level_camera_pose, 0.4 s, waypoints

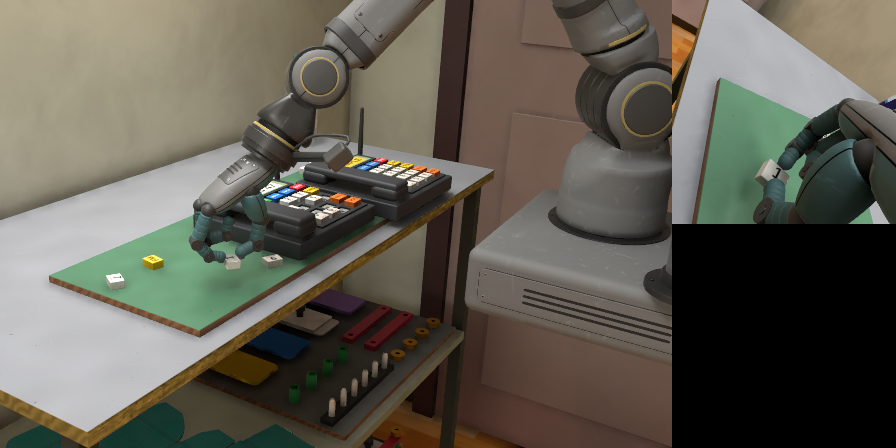R -103 345 778, 0 100 0, -89 1 -46, 4, tips 15 26 90, 15 50 92, 5 36 58. Base. Camera 1094, 1 36 93, 100 -4 0
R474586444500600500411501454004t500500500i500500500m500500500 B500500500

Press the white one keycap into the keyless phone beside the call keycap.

R481577473500600500402500520000t501507497i501493497m500500496
